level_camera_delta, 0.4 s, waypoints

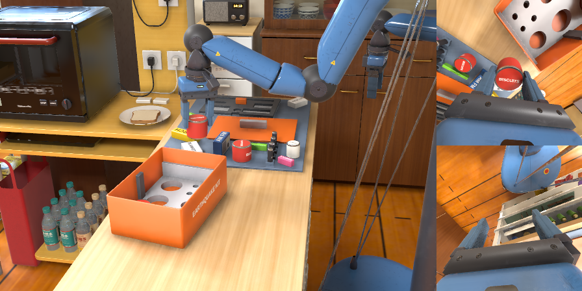R 503 587 1689, 0 100 0, -43 0 -90, 94. L -72 537 1327, -6 100 1, -96 -5 -29, 55. Base. Camera 707, -1 42 91, 100 3 0

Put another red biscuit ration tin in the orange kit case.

R500500500 L435505419498501495491 B500500500
